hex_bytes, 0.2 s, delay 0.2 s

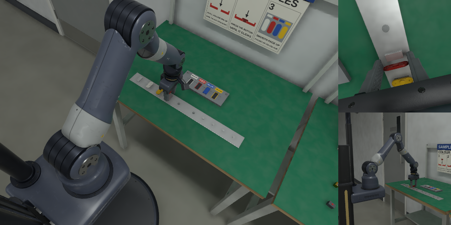R 59 819 630, 0 100 0, -57 0 -82, 44. Base. Camera 849, 6 84 54, 100 -7 0

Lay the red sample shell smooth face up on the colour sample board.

7F77FE826800800800A13800800800
